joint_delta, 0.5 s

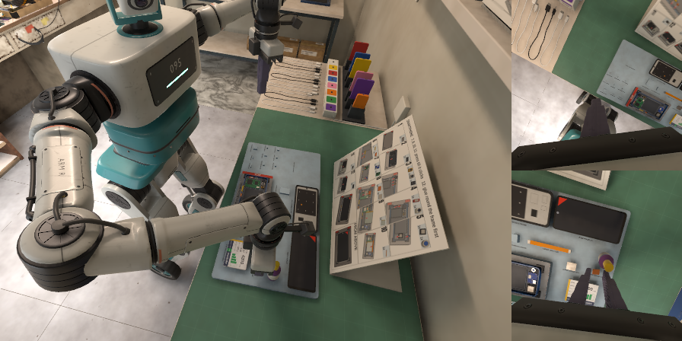R joints 95 47 -107 94 -88 76 -151, 494 -262 842, 0 0 -100, 28 -96 0, 28. L joints 110 53 -81 128 -65 102 -56, 316 197 1042, 0 0 -100, 71 -70 0, 0. Torso joints 333. Base. Camera 530 -504 1505, -18 62 -77, 93 35 6

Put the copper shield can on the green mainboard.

R497494481495499479465487 L499500499501499499500501 B500500500
